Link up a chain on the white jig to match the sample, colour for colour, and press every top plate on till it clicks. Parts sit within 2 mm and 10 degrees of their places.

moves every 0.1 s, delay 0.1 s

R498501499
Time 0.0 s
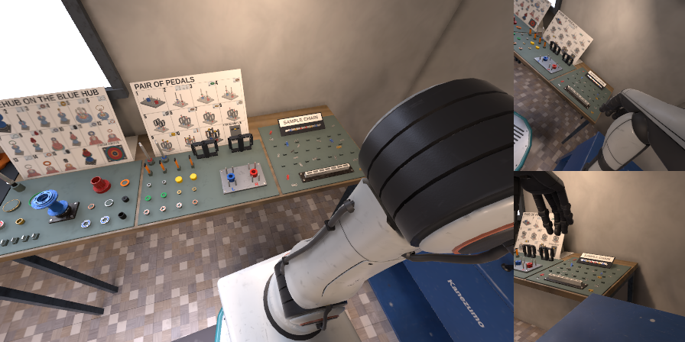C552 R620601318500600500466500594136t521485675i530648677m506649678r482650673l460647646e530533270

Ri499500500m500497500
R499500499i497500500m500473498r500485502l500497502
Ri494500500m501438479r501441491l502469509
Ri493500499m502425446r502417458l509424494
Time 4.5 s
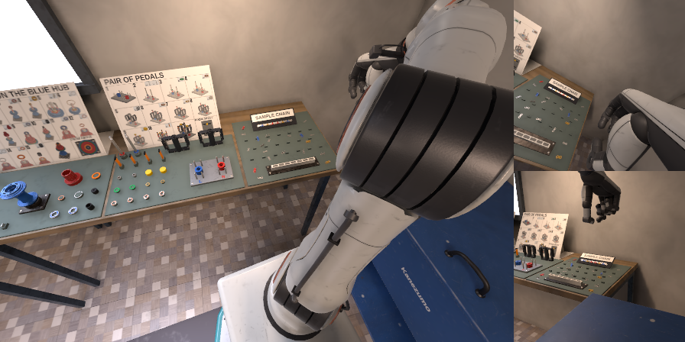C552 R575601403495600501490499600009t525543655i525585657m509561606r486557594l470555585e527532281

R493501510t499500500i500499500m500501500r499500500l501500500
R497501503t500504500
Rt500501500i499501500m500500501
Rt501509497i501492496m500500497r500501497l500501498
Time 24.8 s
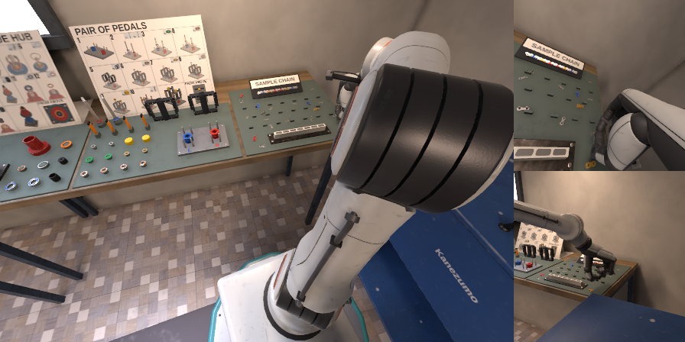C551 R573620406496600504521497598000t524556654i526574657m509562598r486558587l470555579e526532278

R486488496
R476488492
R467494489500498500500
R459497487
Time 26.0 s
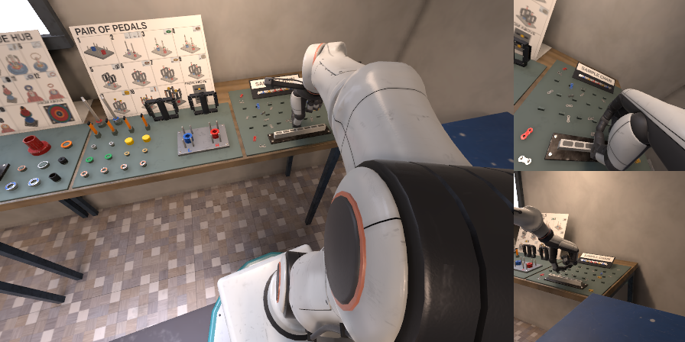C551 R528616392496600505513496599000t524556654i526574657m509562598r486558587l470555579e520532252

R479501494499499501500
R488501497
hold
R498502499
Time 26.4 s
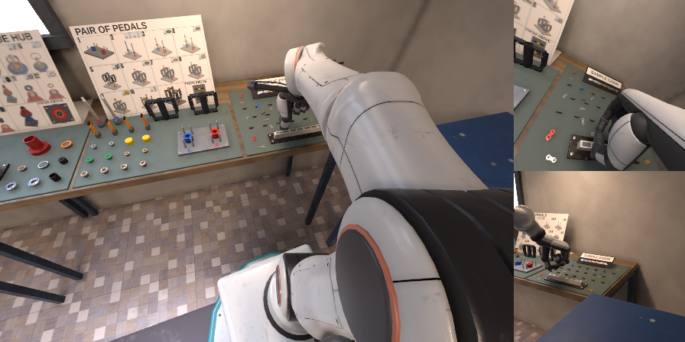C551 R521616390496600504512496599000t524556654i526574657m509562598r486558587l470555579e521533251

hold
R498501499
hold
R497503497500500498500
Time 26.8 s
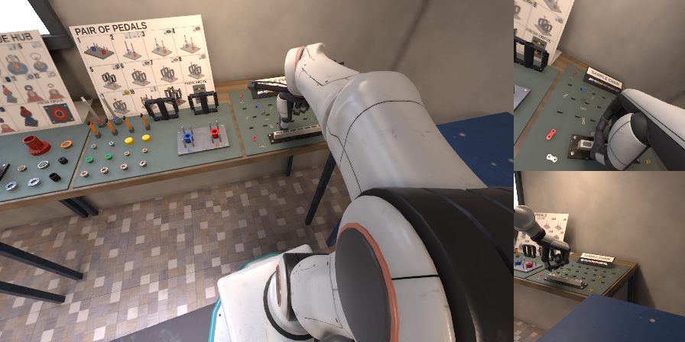C551 R521616390495600504512497599000t524556654i526574657m509562598r486558587l470555579e521533251

R496507492499501495500
R495510490499501493500
R495511492499501493500
R496510496500500495500
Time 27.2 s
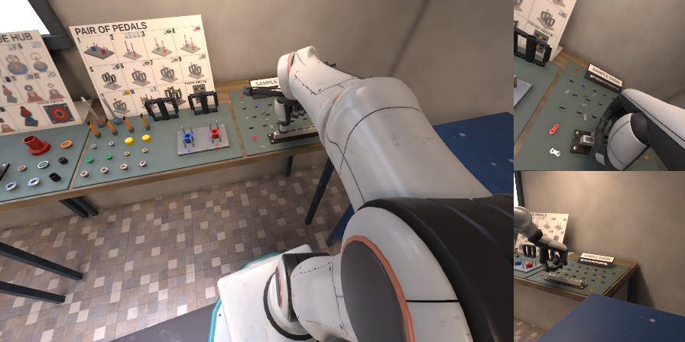C551 R521619387502600503513497599000t524556654i526574657m509562598r486558587l470555579e523533249

R497509498
R497505499
hold
R498502499
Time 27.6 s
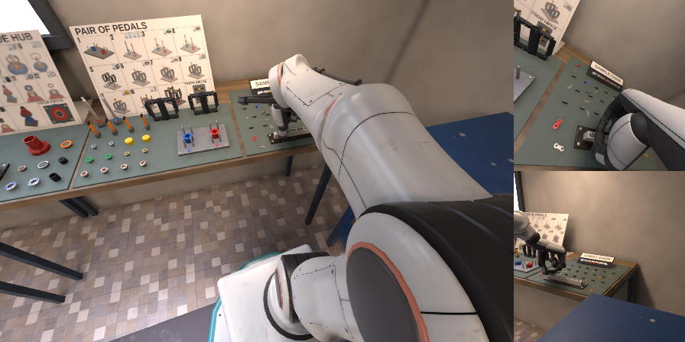C551 R521621386505600503513496599000t524556654i527574657m509562598r486558587l470555579e523533249

hold
hold
R498502498499498499500
R498503497499496498500
R498503497500494497500
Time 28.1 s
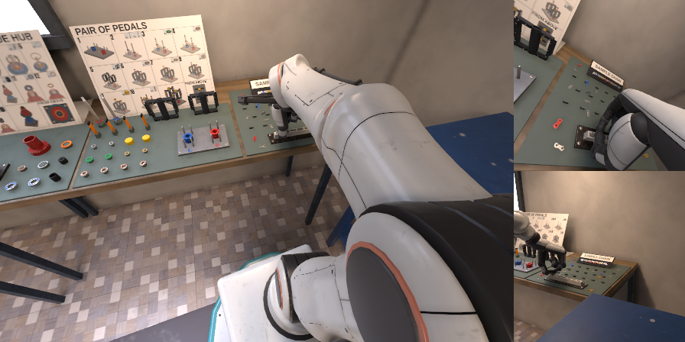C551 R521621386506600503511497599000t524556654i527574657m509562598r486558587l470555579e523533249

R497502498500493497500
Rl500499499
R497502499500500500500
R497502499500505500500
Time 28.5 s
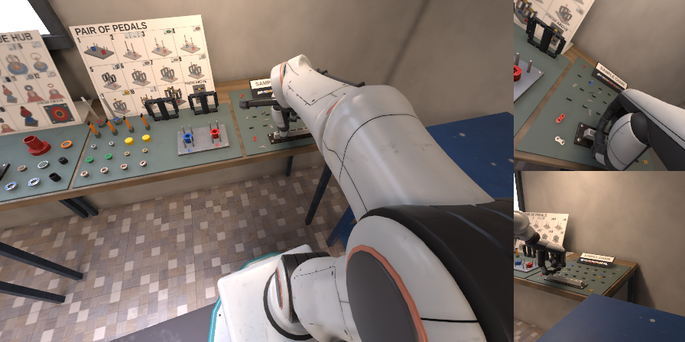C551 R521621386509600503504497600000t524556654i527574657m509562598r486558587l470555579e523533249

R496502500500507500500
R496502501500503501500l501500499
R496502500500498502500
R496503499500495503500
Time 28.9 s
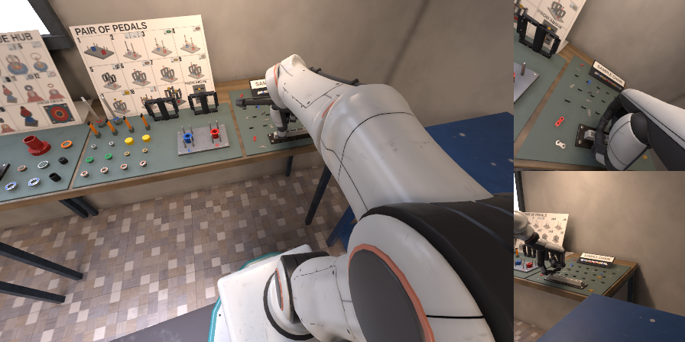C551 R520621386508600503509497600000t524556654i527574657m509562598r486558587l470554578e523533249

R497502499500494504500
R499501499500500503500
R499501497500506503500
R498502497501509502500
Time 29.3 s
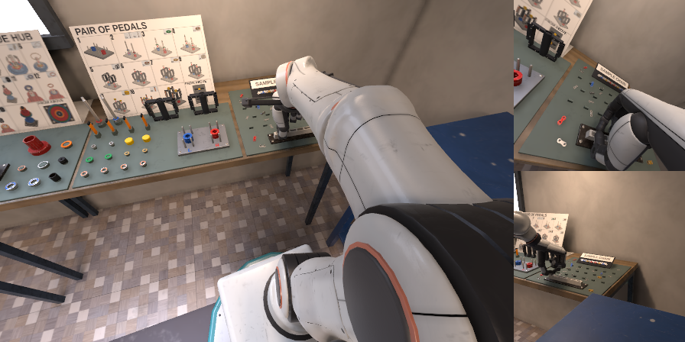C551 R520621386503600503506497600000t524556654i526574657m509562598r486558587l470554578e522533248

R499502498501508502500
R499503499500501504500
R499502500500495505500
R498502500500495504500
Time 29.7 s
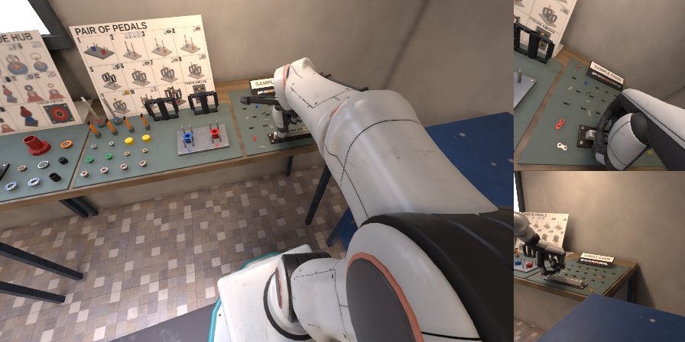C551 R520622385497600504512497599000t524556654i526575657m509562598r486558587l470554578e522533248

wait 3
Rt500501500i500499500
Rt499500500i500499500
Rt500499500i500501500
Rt500498500i500502500
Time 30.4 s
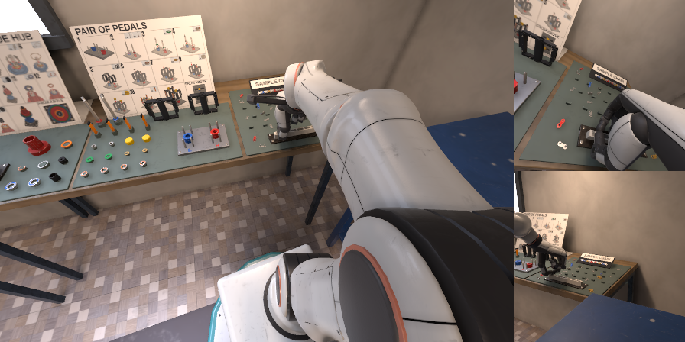C551 R520622386495600504509497600000t524556654i526575657m509562598r486558587l470554578e521533248

Rt500497500i499503500
R498501500t500497500i499504500
Rt500495500i499507500m500500503r500500503l500500502
Rt500497500
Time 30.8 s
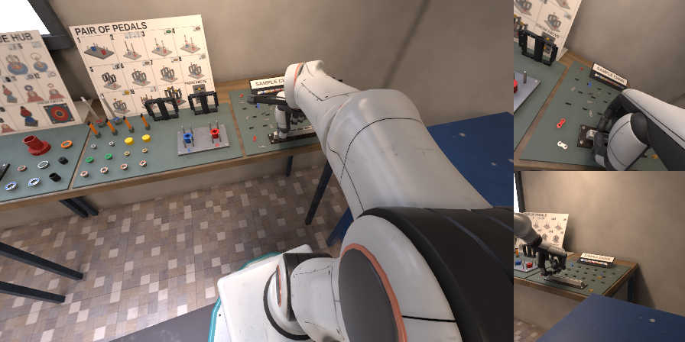C551 R520622386495600504509497600000t524552654i526580657m509562598r486558587l470554578e521533248

Rm500500503r500500503l501500502
Rm499500503r500500503l501500502
Rm499500503r500500503l501500502
Rm500500503r500500503l501500502
R498497499m500500503l501501502
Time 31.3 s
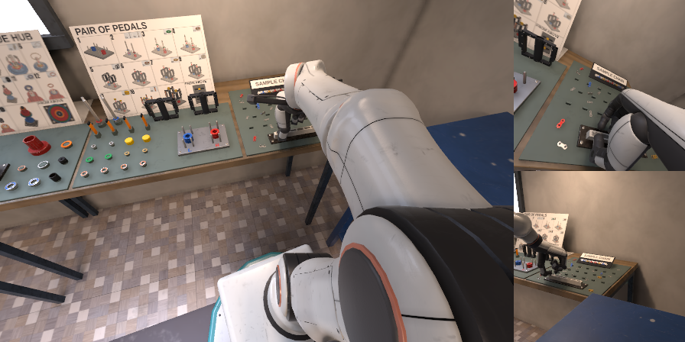C551 R520622386495600504509497600001t524550654i525584657m509562603r486558592l470554582e521533248

R499491500r500499502
R502487502l500501501
R506488504l500501501
R506492504
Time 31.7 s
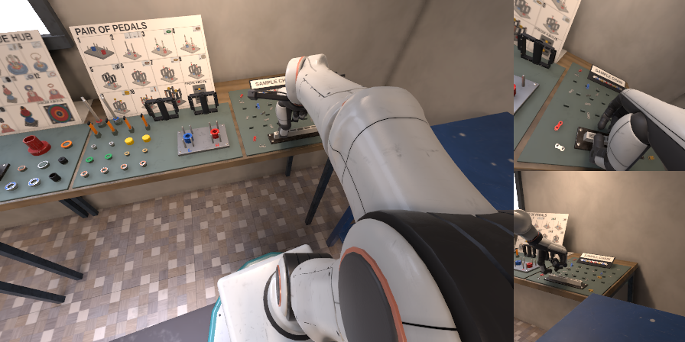C551 R521618386495600504509497600001t524550654i525584657m509561605r486557594l470555584e521533248

R502497502
hold
hold
R504500503500507499500
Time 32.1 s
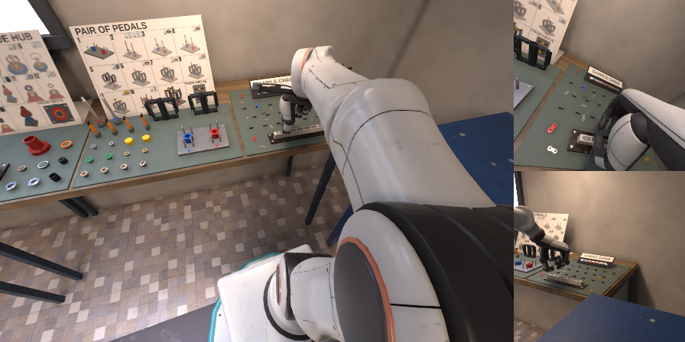C551 R523616387495600504509497600001t524550654i525584657m509561605r486557594l470555584e521533249

R510500507500513499500
R511501508500517500500
R511502508500518500500
R511501508500518499500
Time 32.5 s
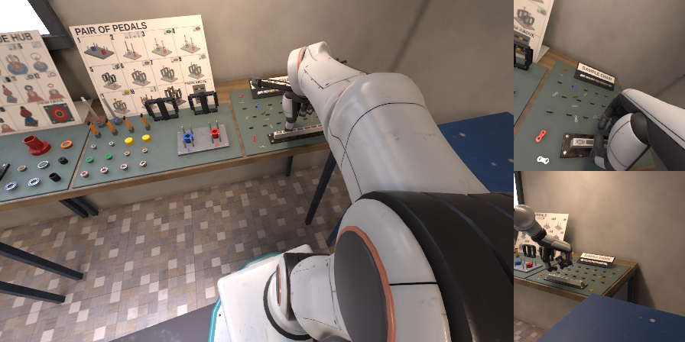C551 R527616390495600504529497596001t524550654i525584657m509561605r486557594l470555584e521532252

R512501508500519499500
R512501508500519499500
R511501509500518499500
R512501509500519498500
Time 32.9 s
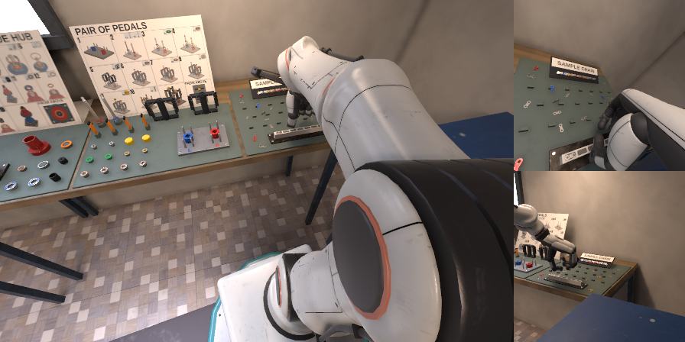C551 R533616394496600506554497584001t524550654i525584657m509561605r486557594l470555584e522532258

R512501508500519498500
R512501508500519499500
R512501508500518499500
R512502509500518499500
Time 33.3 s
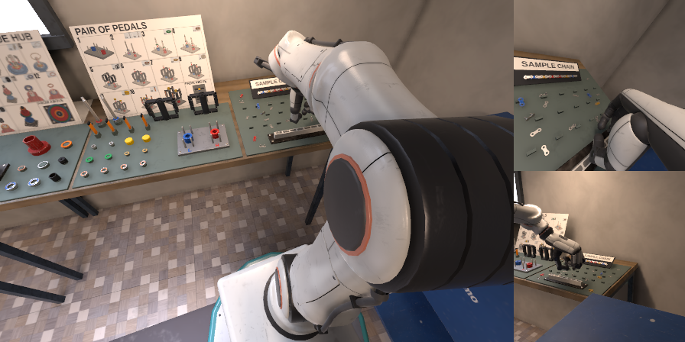C551 R540616398499600506575497566001t524550654i525584657m509561605r486557594l470555584e521531266

R512502509500518499500
R511502508500519499500
R511504508500519499500
R511506508500518499500
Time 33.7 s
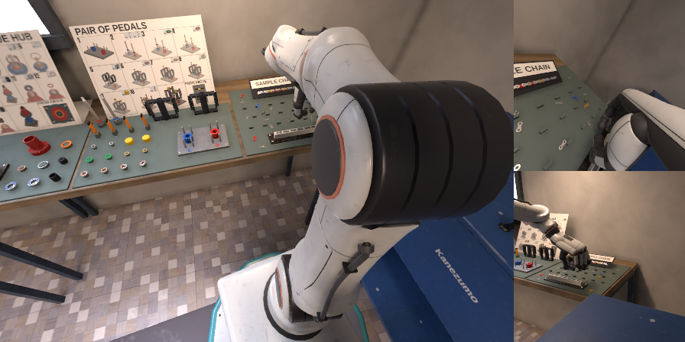C551 R545616402501600507590496543001t524550654i525584657m509561605r486557594l470555584e520532277

R511509507499518500500
R509511506499517500500
R507512504500514499500
R503508502500508499500
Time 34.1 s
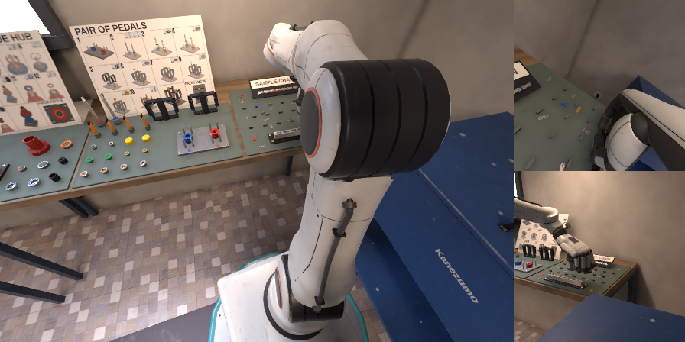C551 R550620405502600506598497518001t524550654i525584657m509561605r486557594l470555584e520534289

hold
hold
hold
R499505502500496500500
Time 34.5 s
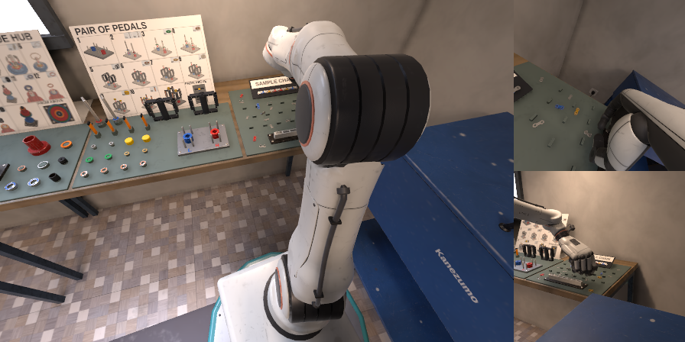C551 R551621405503600506599496514001t524550654i525584657m509561605r486557594l470555584e520534290

R499510505500494500500
R499513504500494500500
R499513502500495500500
R500510500
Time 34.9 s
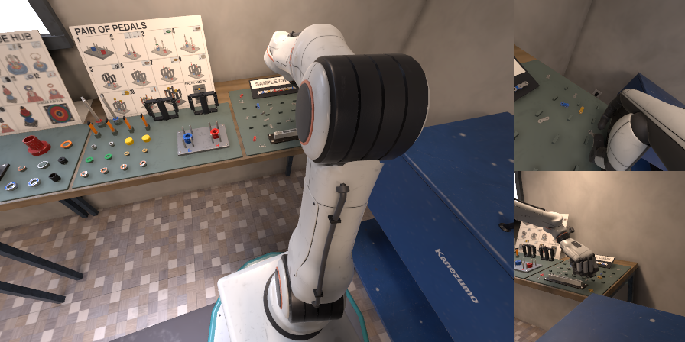C551 R551625407502600505598497522001t524550654i525584657m509561605r486557594l470555584e520534291

R500507499
R499504499
hold
hold
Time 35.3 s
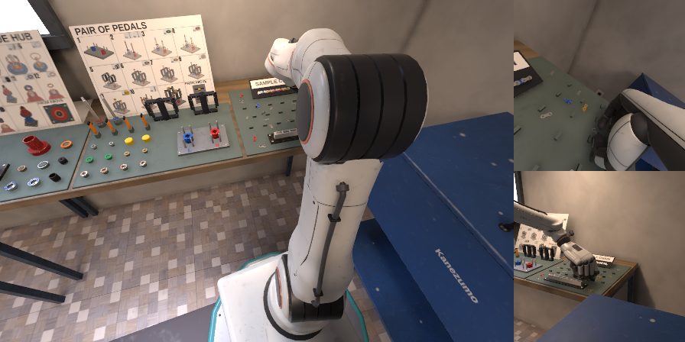C551 R551628407502600505597497523001t524550654i525584657m509561605r486557594l470555584e520534291

hold
Rt501504500i501494499
hold
Rt500504501i500494500
Rt500503500i500495500
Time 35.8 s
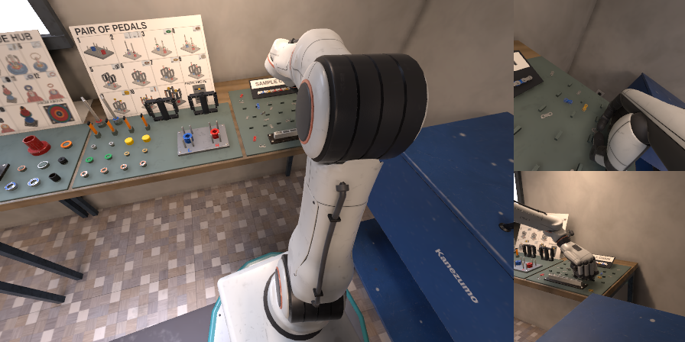C551 R551628407502600505597497523000t525554654i526579657m509561605r486557594l470555584e520534291

Rt500503500i501495500
Rt500504500
Rt500499500i500499499
Rt500501499i500498498m500500499r500500499
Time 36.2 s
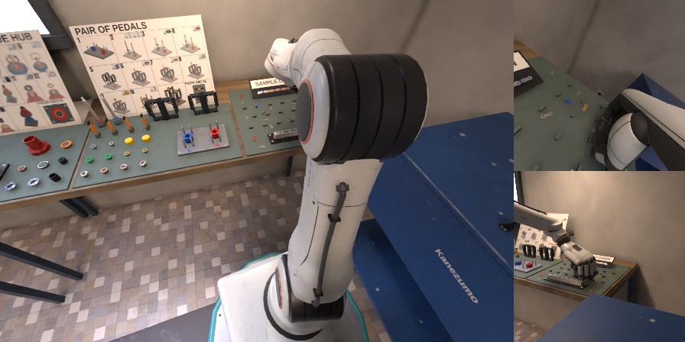C551 R551628407502600506597497523000t524556655i527576657m509561605r486557594l470555584e520534291

Rt500502498i500496498m500500496r500500496l501501497
Rm500499495l501501496
Rm500500495r500500496
Rm500500495r500500496l500501497
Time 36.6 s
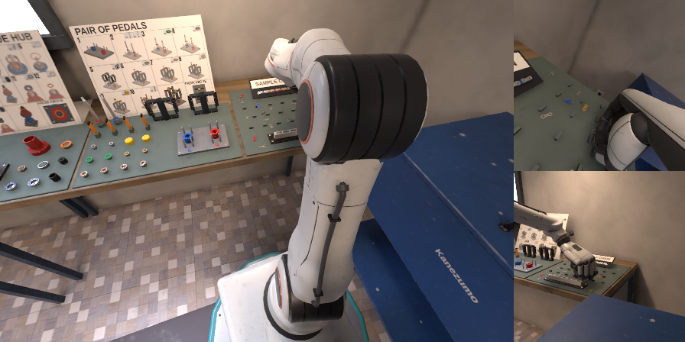C551 R551628407502600505597497523000t524556654i527574656m509561600r486557590l470556581e520534291

Rt500502499i500499499m500500496r500500496l500501497
Rl501499500
Rl501499500
Rm500500499
Rl501499500
